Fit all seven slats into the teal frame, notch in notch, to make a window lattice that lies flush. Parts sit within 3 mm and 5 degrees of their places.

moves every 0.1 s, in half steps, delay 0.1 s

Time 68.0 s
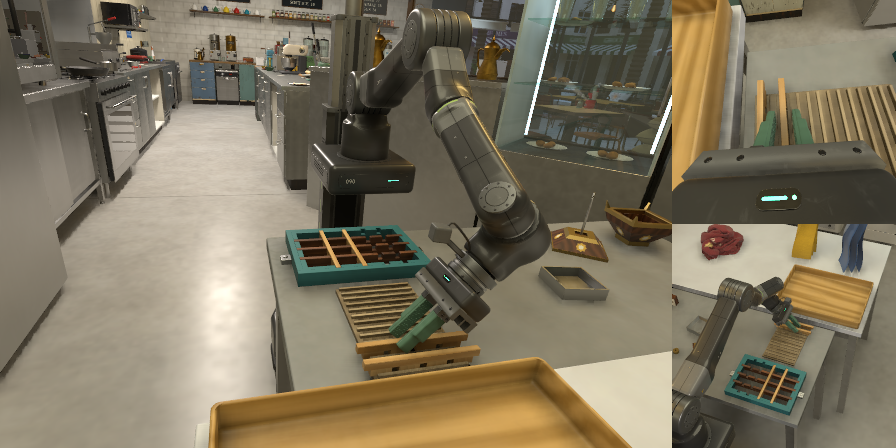C524 R529596366433573483476500597023e544490443

hold
hold
R499498503
R499498503500500500477
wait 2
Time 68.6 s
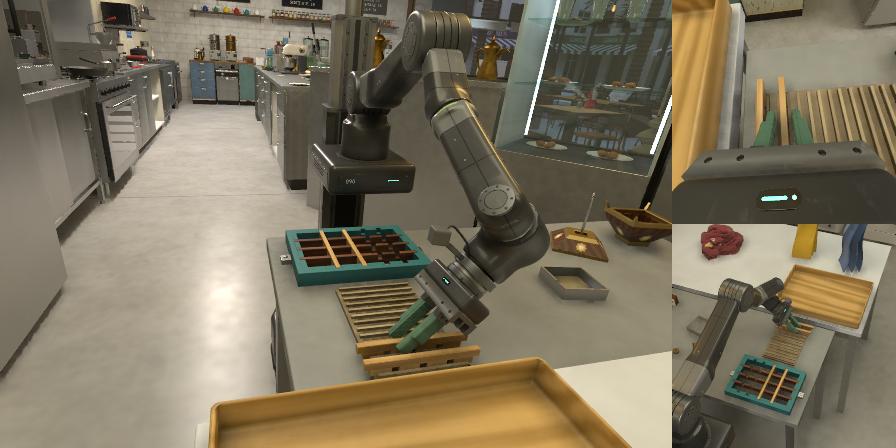C524 R528597366433573483476500597023e544491443

hold
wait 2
R501496502
R501486502
R501474502
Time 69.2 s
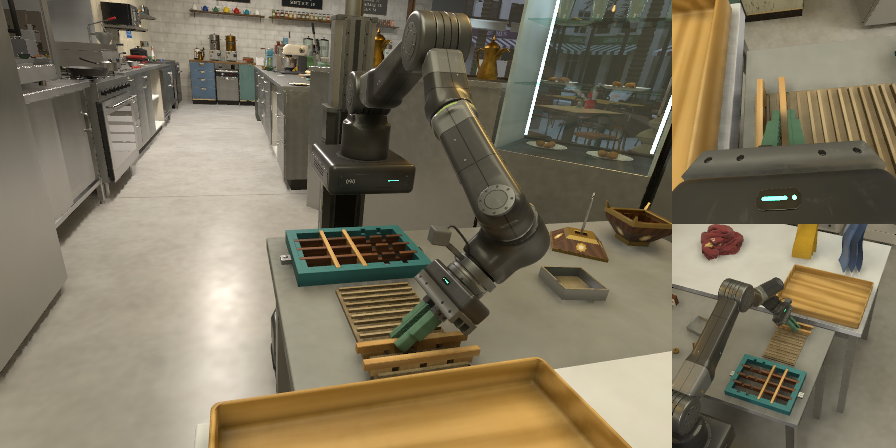C524 R529597366433573483476500597009e544491443

R498460501
R499454503
R498460513500494500500
R500470525500486500500
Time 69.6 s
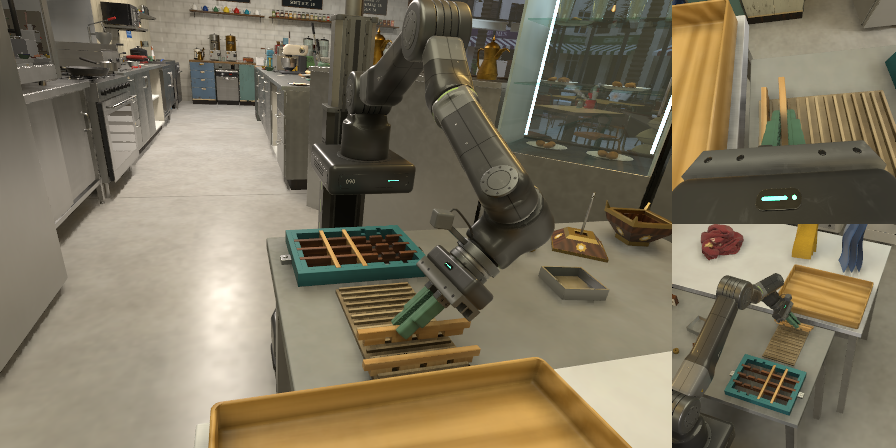C524 R528589366433573483476500597009e543486444

R499480540500474500500
R497484552500468500500
R497488560500464500500
R498492562500464500500
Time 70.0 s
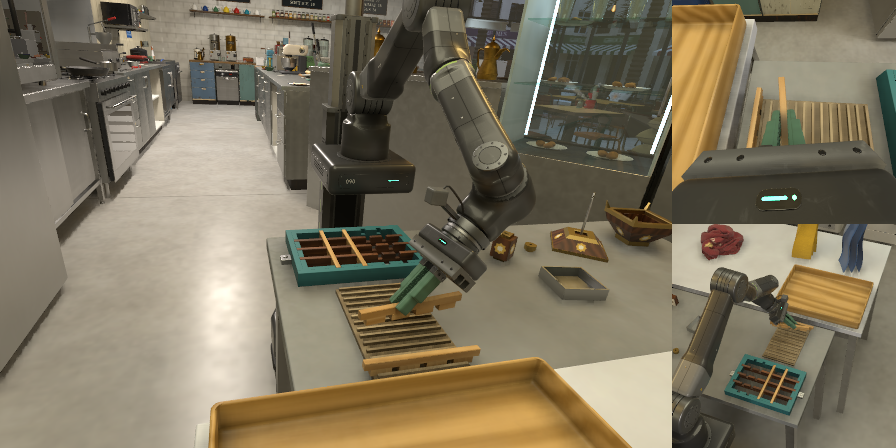C524 R528584375438573469456501590009e543468453

R498496562500464500500
R498498562502462499500
R500500561502462499500
R500498561500464500500
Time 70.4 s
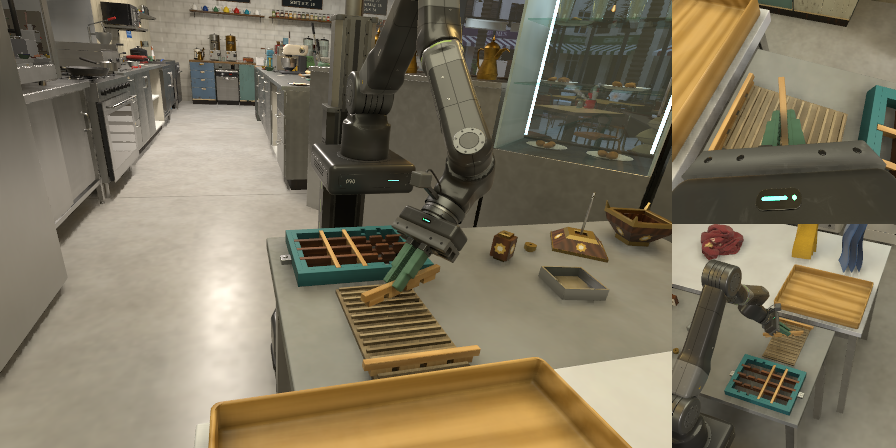C524 R528584387448573455435500576009e542460458

R500498563500464500500
R500500563500464500500
R500500563500464500500
R500498563501464502500
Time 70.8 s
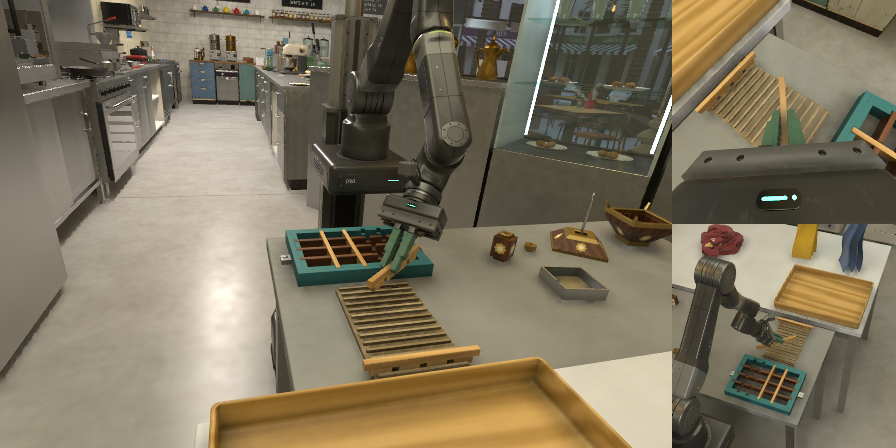C524 R528584400462573443417501555009e542452464

R499498564501464502500
R499498564499464503500
R499498564498462501500
R502498563498462501500
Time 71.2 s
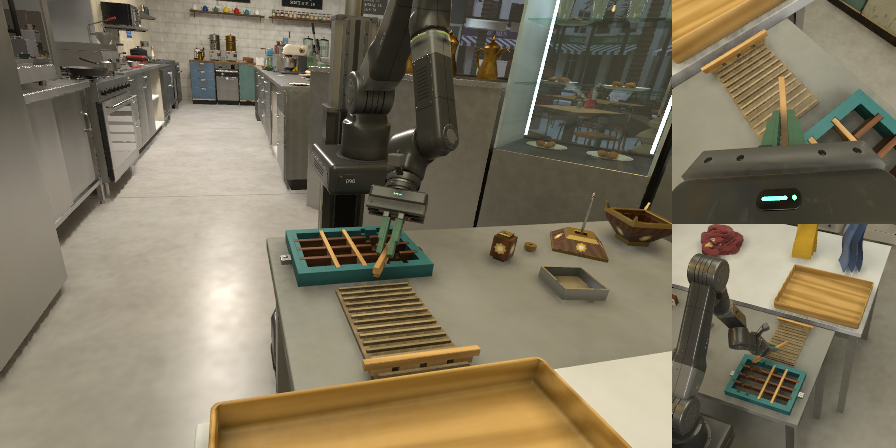C524 R528584414479573435405500531009e544448468

R502500563500462500500
R503502564500462500500
R503506564498462501500
R503512564498464501500
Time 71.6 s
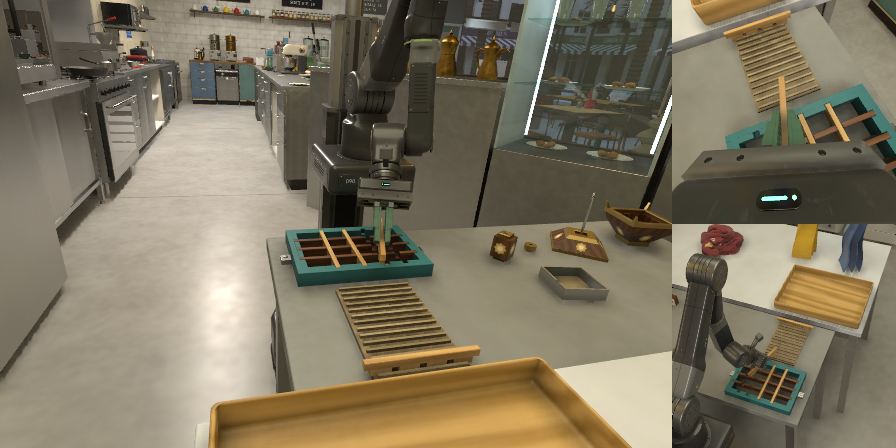C524 R528584427498573432400500503009e545449468

R502520556499468498500
R500522544499476498500
R501516527500484500500
R501510515500492500500
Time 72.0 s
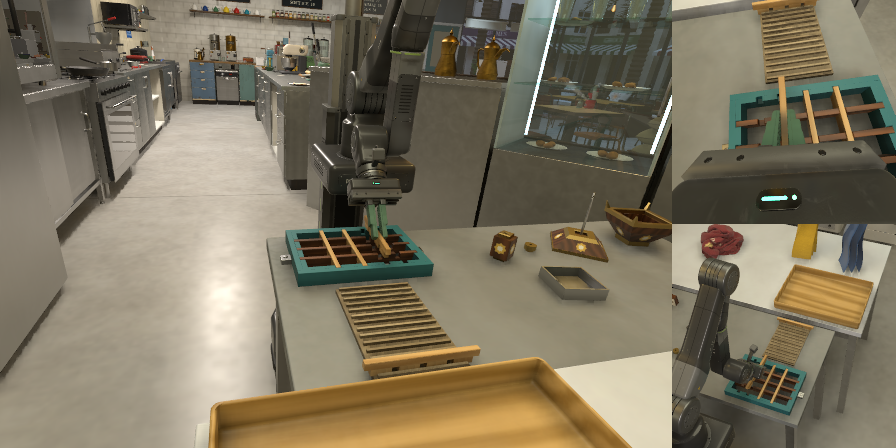C524 R528589440515573433402500478009e539458459

hold
hold
hold
R499504503503500501500
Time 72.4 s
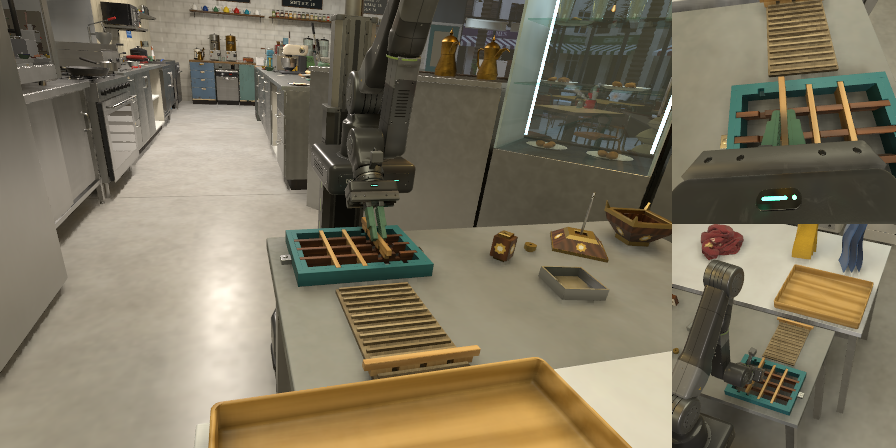C524 R529589441516573434403500476009e539459458

R499510504505498502500
R499516504507498502500
R499518503507500502500
R500516500
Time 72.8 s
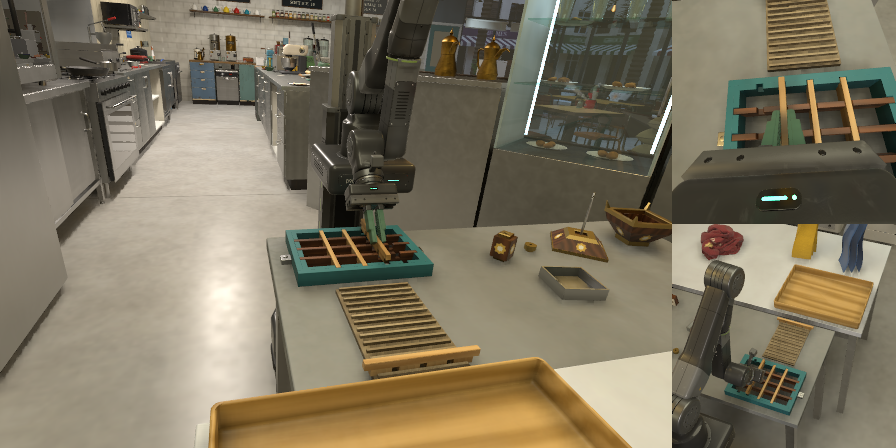C524 R528592441516576437403500475009e539460457

R500512500
R500510500
R500508500497500499500
R500508500493500498500
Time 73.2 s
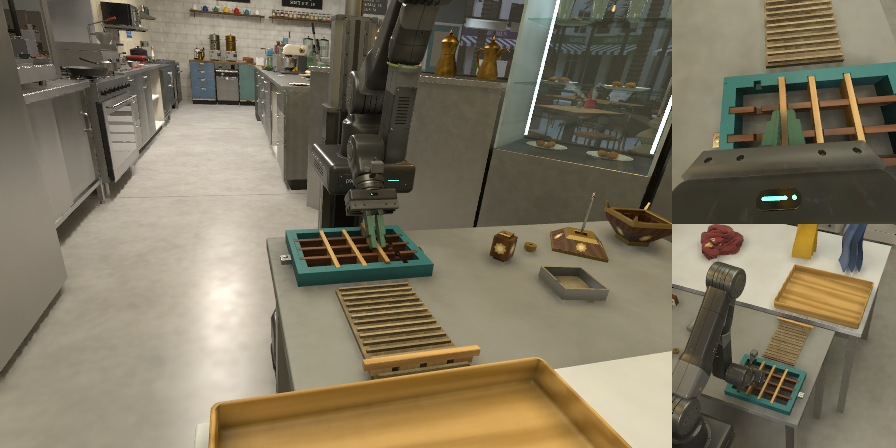C524 R528595441516576437403500475009e539463456

R501510502493500498500
R499510503494500500500
R499508503496500499500
R499506504497500499500
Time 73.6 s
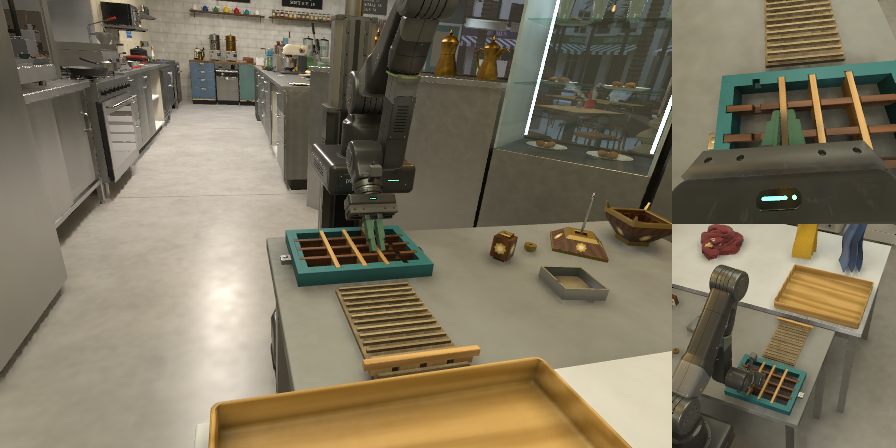C524 R529597441517572433403500476009e540469451

hold
hold
R499504503503500501514
hold
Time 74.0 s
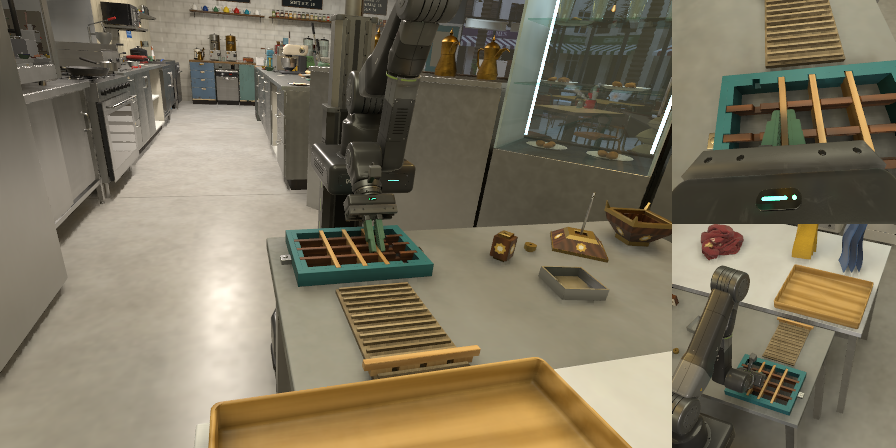C524 R529597441517572433403500476009e540470451

hold
R499504503500500500500
hold
hold
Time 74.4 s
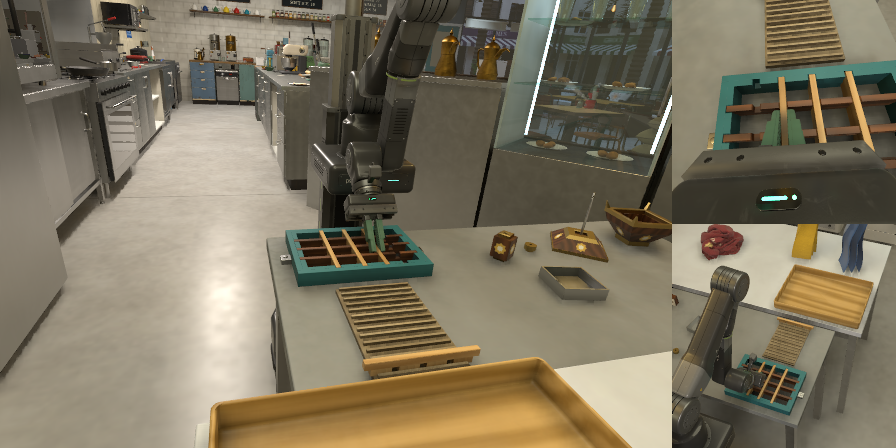C524 R529597441517572433403500476009e540470451

hold
hold
hold
hold
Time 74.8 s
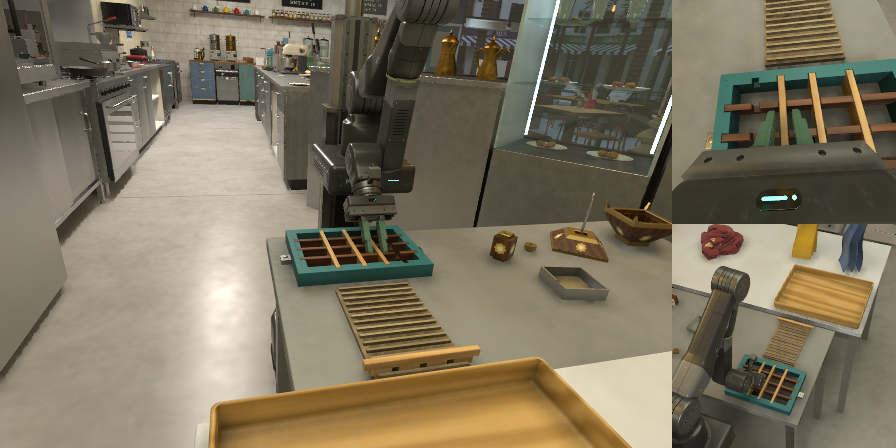C524 R528598441517572433403500476023e540470451

R501496502
R501490502
R501480502
R499468503
R500460500
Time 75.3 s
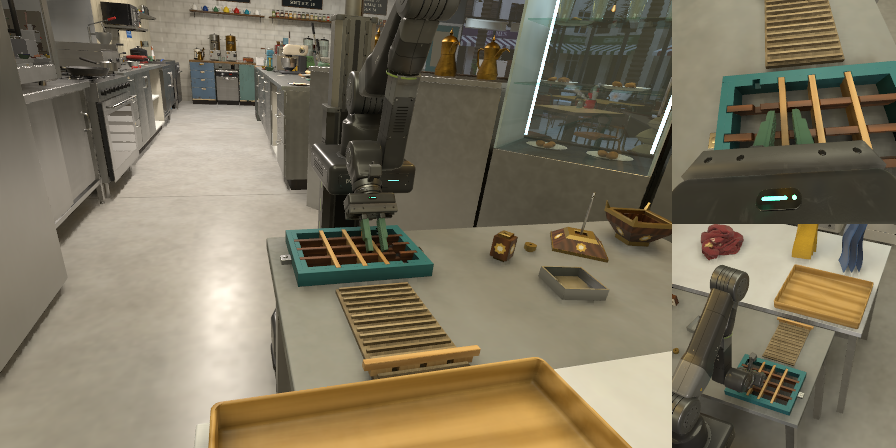C524 R528596441517572433403500476023e540468452

R500458487500506500500
R501458472500516500500
R501464453500526500500
R500470439500532500500
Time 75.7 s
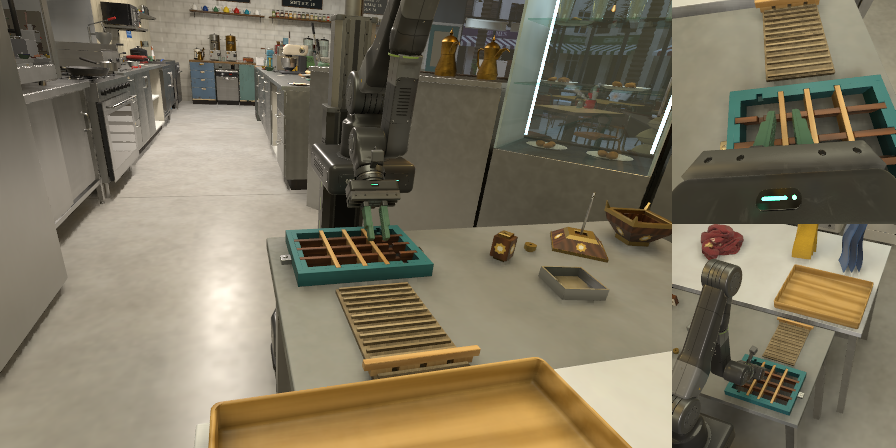C524 R528587438513572432402500481023e540456461

R500480430500536500500
R499488429500538500500
R501494430500538500500
R500496432500538500500
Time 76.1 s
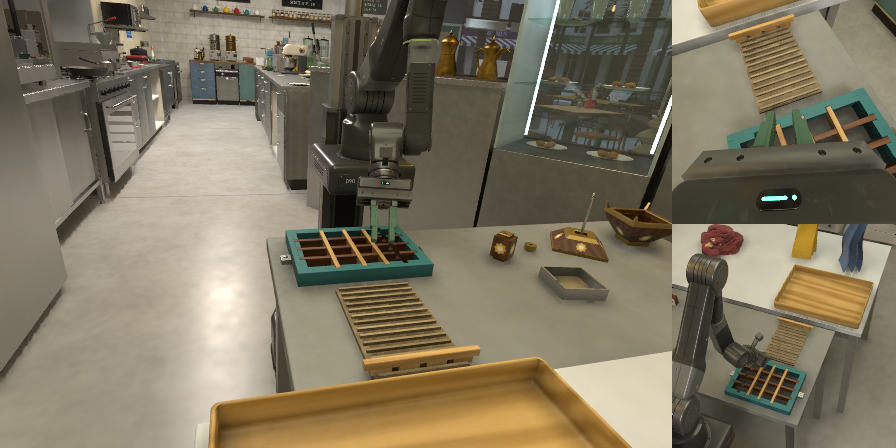C524 R528583423495572431400500507023e545448469

R500498432500538500500
R500498432500538500500
R500500432502538499500
R501500434502538499500
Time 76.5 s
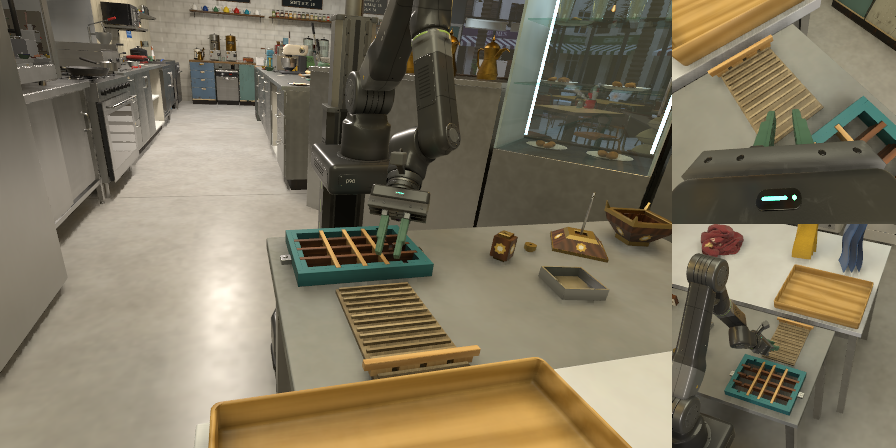C524 R529582406474572436407500538023e542449467

R501500434502538499500
R501498434500536500500
R501498434499536498500
R501500436499538498500
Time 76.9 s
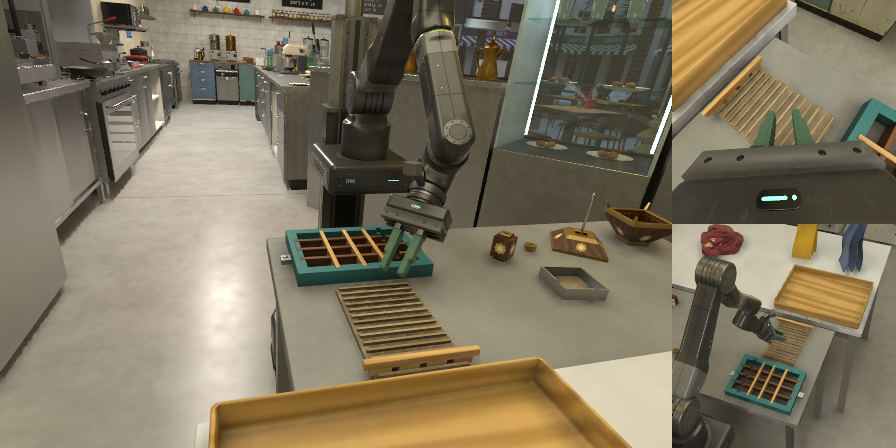C524 R529583393459572445420499559023e541454463

R501500436500538500500
R501498436500536500500
R503498435500536500500
R503500435498538501500
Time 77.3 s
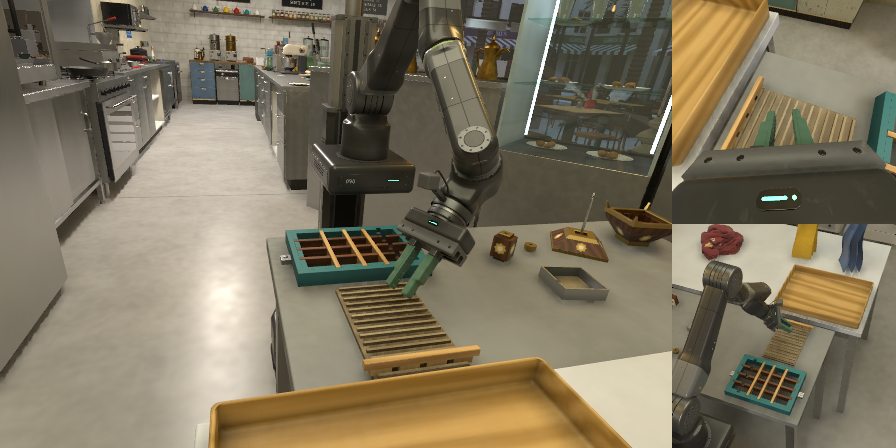C524 R529583378445572459439499580023e542464455

R503506435498538501500
R502512438498536501500
R503518448500530500500
R504520461499522498500
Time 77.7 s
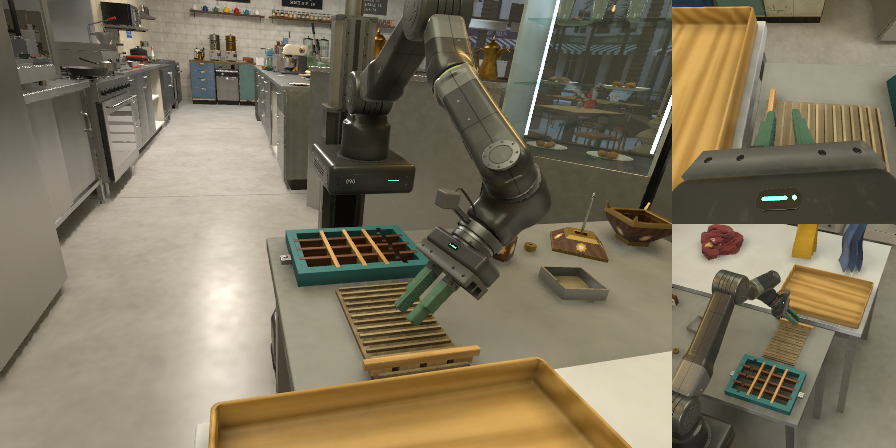C524 R530584364435572476464500593023e544481446

R502516476497514499500
R501510489498506501500
hold
hold
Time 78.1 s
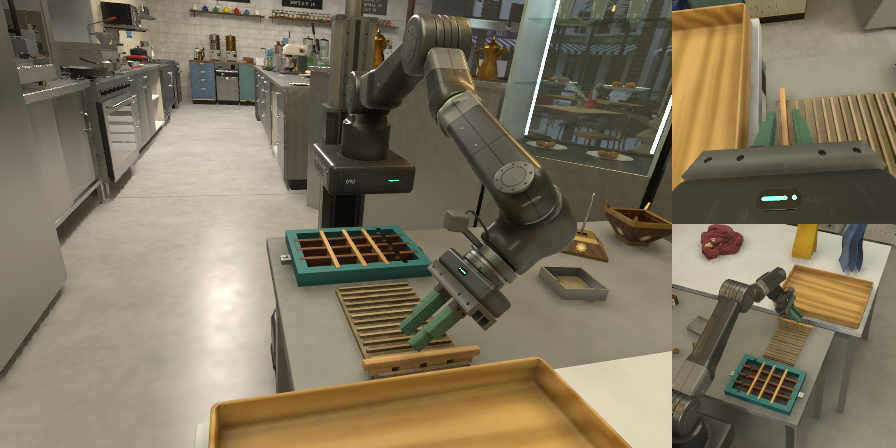C524 R531588358433573484476500597023e544493442

hold
R503510501
R504524501
R503532501
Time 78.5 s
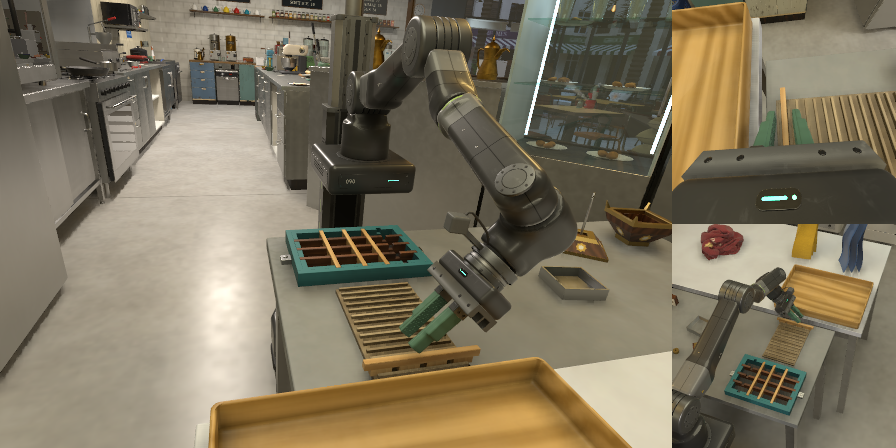C524 R531589358433572483476500597023e544494442

R501530502
R501522502
R501514502
R499508503
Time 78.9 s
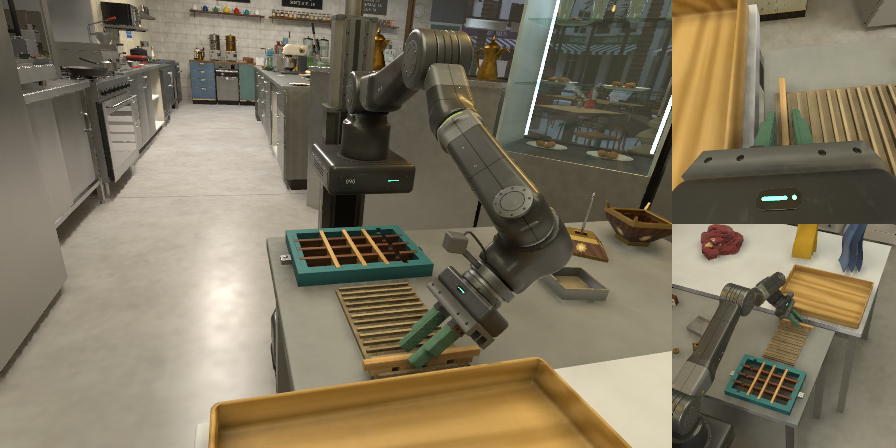C524 R531595358433572483476500597023e545499441

hold
hold
hold
R501498502500500500477
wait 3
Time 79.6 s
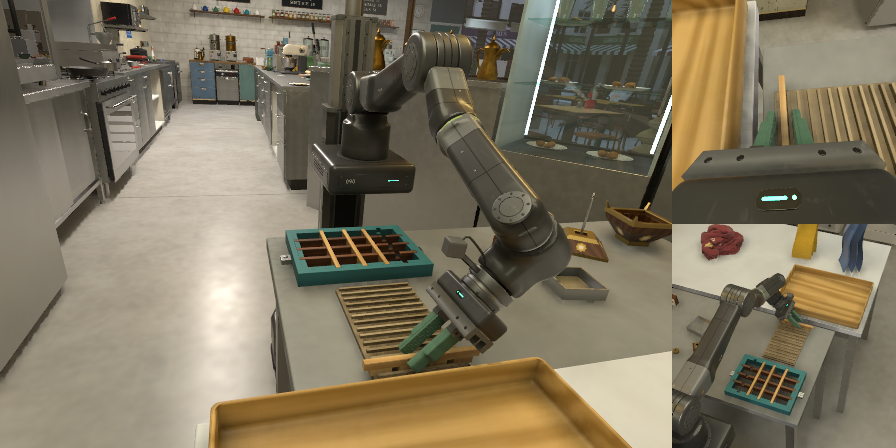C524 R531597358433572483476500597023e545500441

hold
hold
R499490503
R499480503
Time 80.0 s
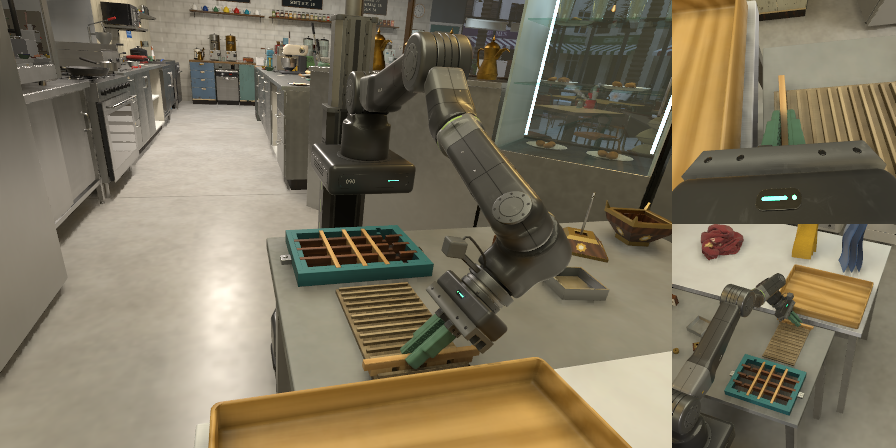C524 R531597358433572483476500597009e545500441

R500466500
R501456502
R501456508500498500500
R501466521500490500500
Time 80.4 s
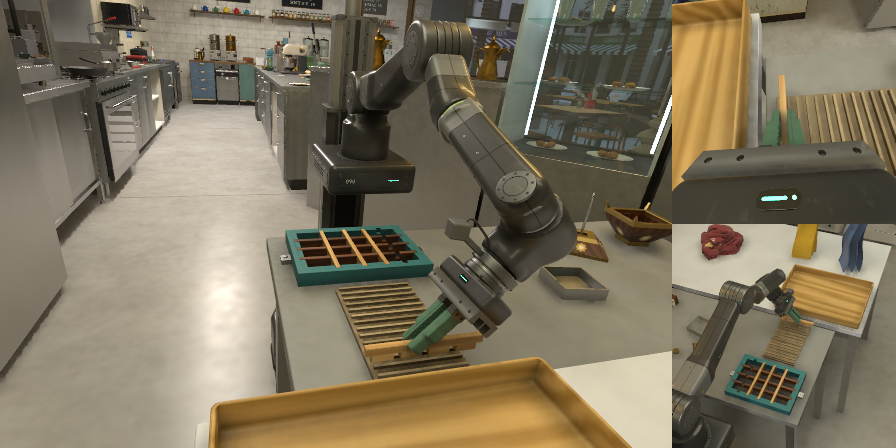C524 R531589358433572483475500597009e545495442

R501476535498480501500
R502480554500472500500
R504486566500466500500
R505490570500464500500
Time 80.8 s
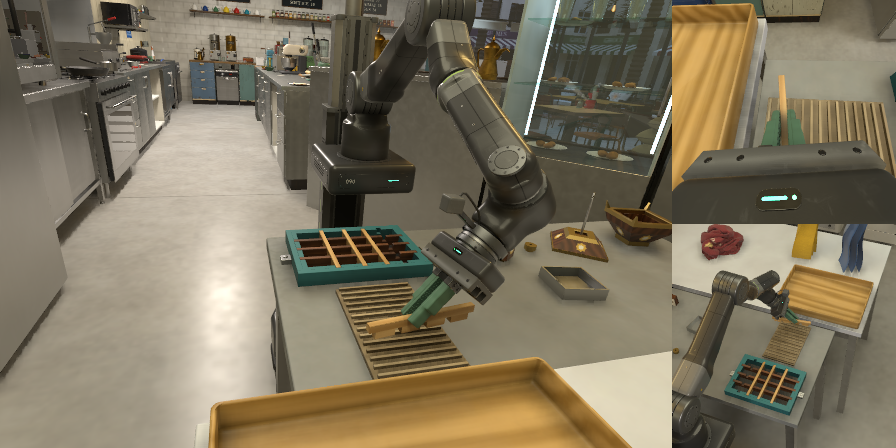C524 R532585367437572472459500591009e545480447

R505494570500462500500
R504498568502462499500
R505498570502464499500
R505498570500464500500
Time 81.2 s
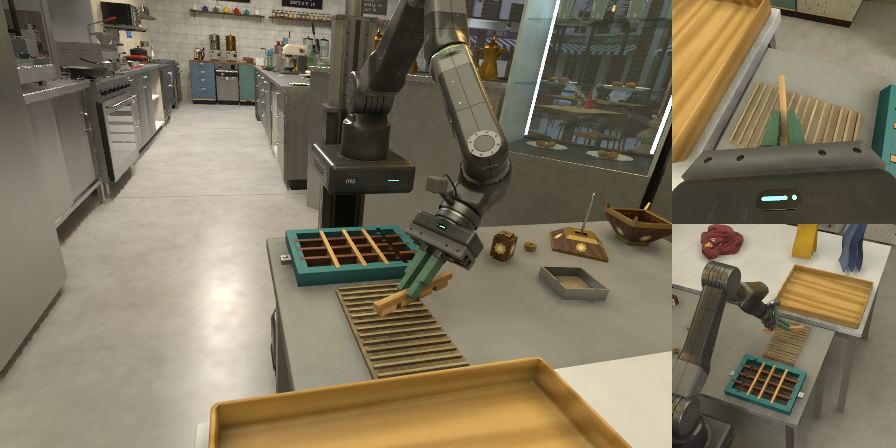C524 R533584381447572455435500576009e544464456

R506498572500464500500
R506500572502464499500
R506500572500464500500
R506498572500462500500
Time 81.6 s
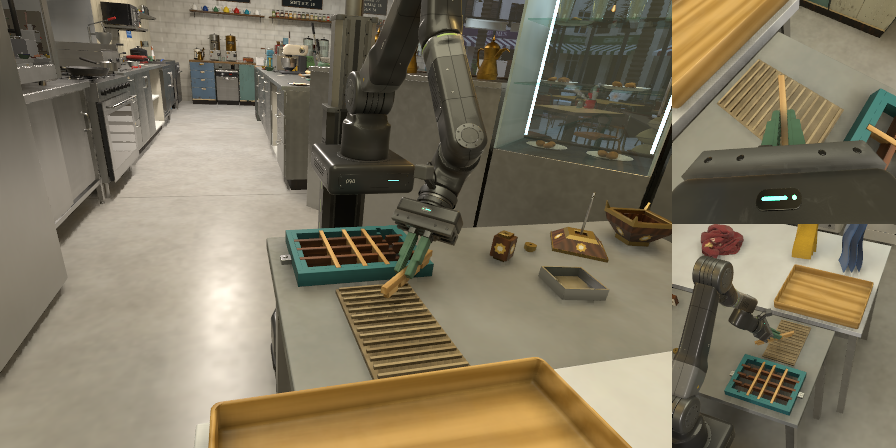C524 R534584397462573443417500556009e545454463

R506498572500462500500
R506498572501464502500
R506500572499464503500
R506500572498464501500
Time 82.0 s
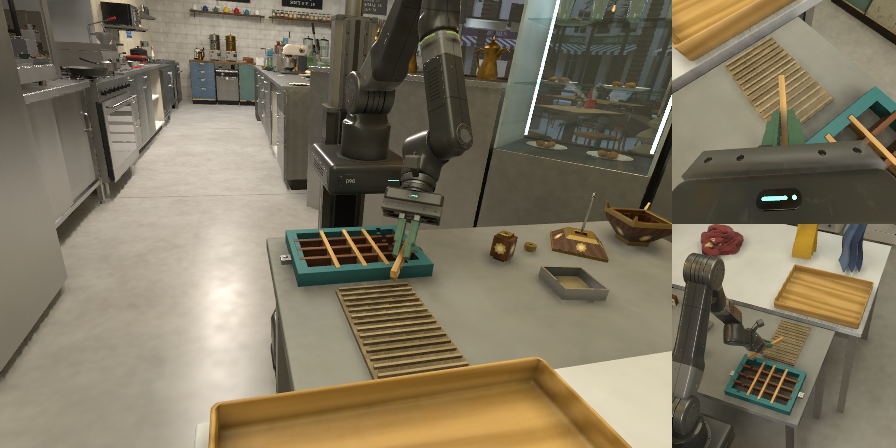C524 R535584412479573434405500530009e547449469

R507498571500464500500
R507498571500462500500
R508504573498462501500
R508512573498462501500
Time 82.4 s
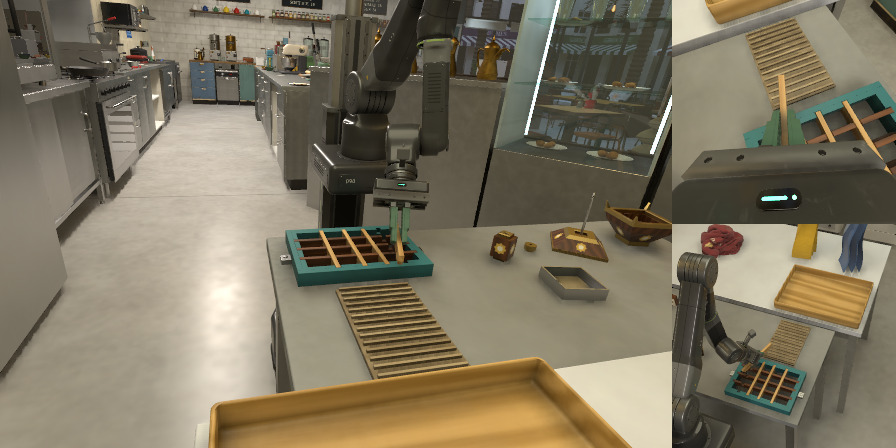C524 R536584428498573432400500502009e552448471

R508516567500466500500
R505520558499472498500
R503518541499480498500
R503514522499488498500
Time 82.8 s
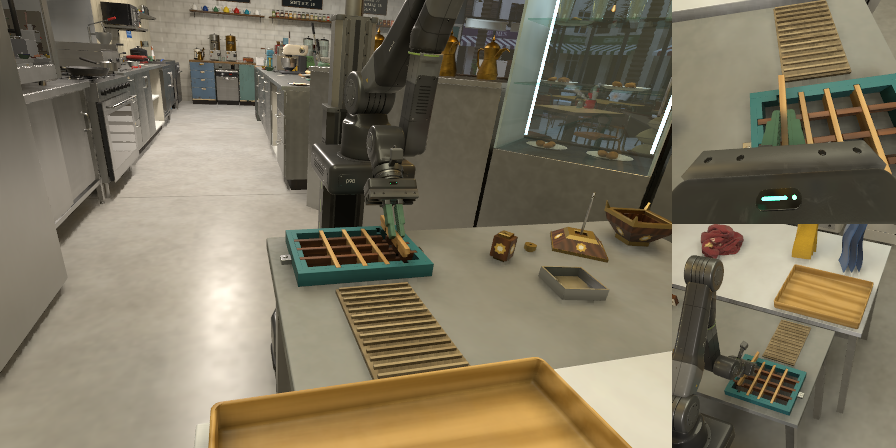C524 R538588441514573433402500480009e553456464

R501508510
hold
hold
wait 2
R498504505503498501500
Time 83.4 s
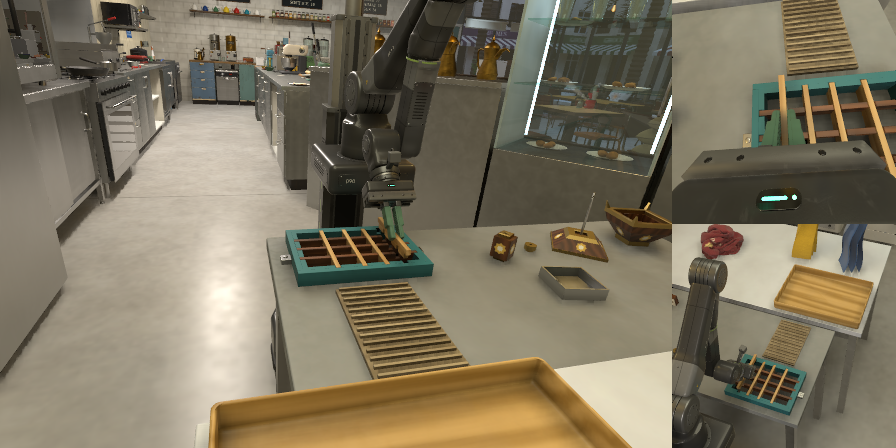C524 R538589443517573433403501476009e553460461

R497510510506498504500
R497514510508500504500
R499518504507500502500
R498516501504500501500
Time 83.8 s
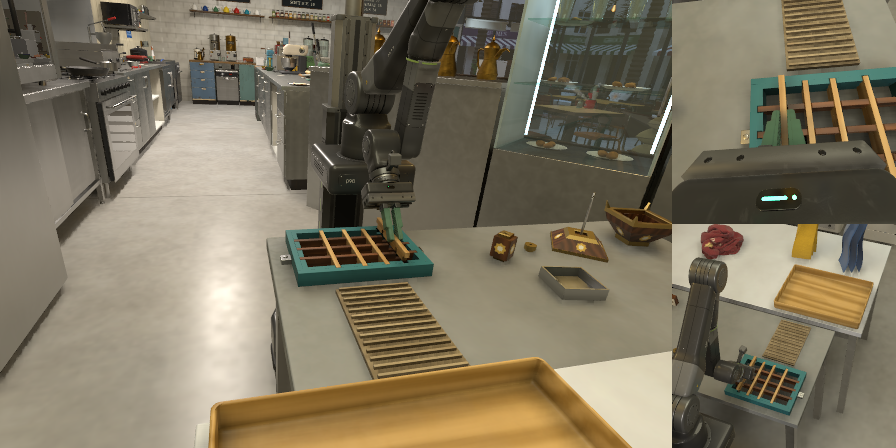C524 R538591444516575436403500475009e553461460

R500512500
R500508500498500501500
R500510500496500499500
R500510500493500498500
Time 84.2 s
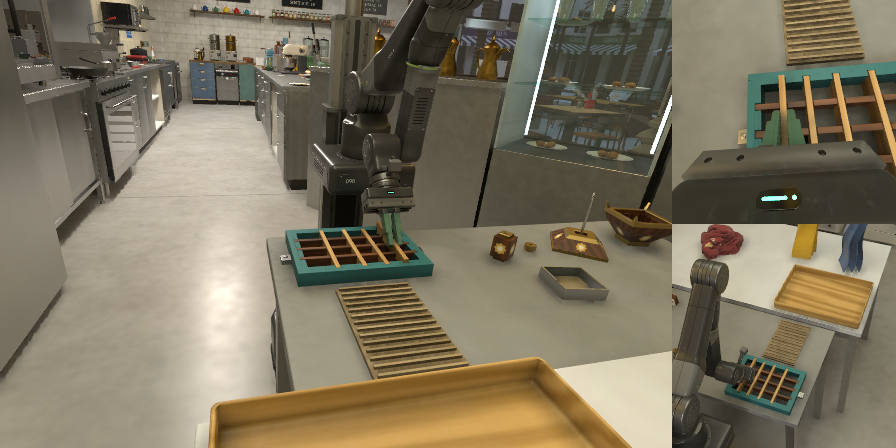C524 R538594444516576437403500475009e554463459

R500510500493500498500
R499508503495500498500
R499508503496500499500
R499506503
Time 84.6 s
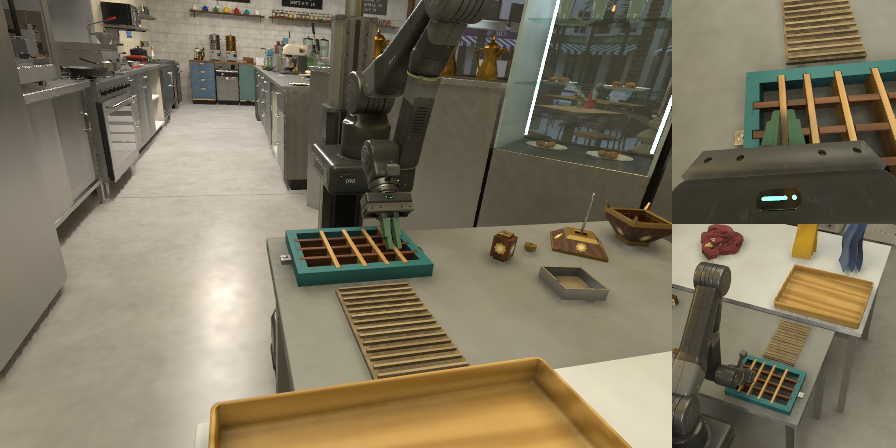C524 R538597444517573434403500475009e555470455

hold
hold
R499502503500500500514
hold
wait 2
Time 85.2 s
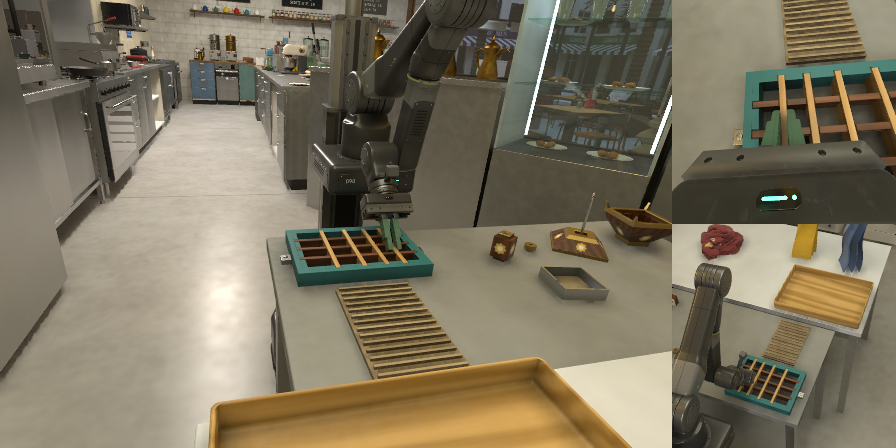C524 R538597444516572433403499476009e555471454

hold
hold
R501496504
R501488504
R499474503
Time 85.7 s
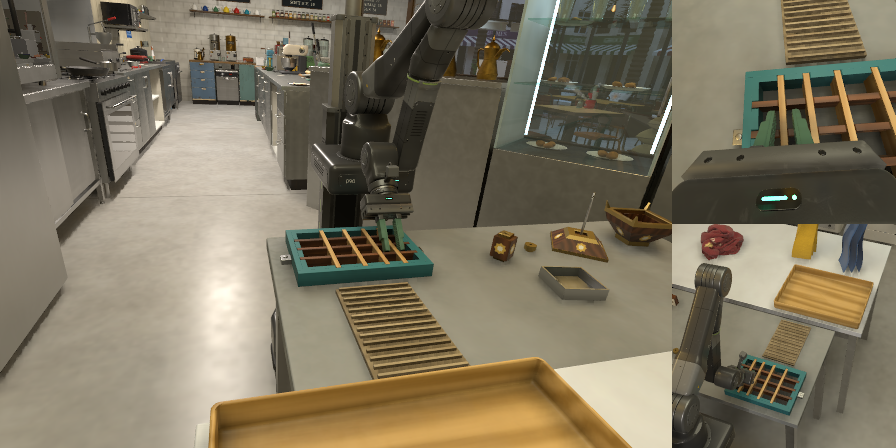C524 R538597444516572433403499476023e555471454

R498464501
R499454504
R498446511
R497440516
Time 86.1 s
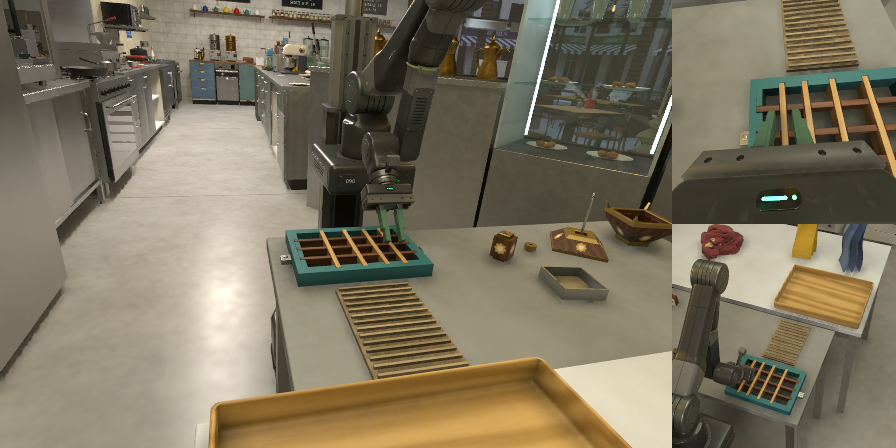C524 R538590444516572433403499476023e554462460

R496434518
R496432518
R495436516
R496448514
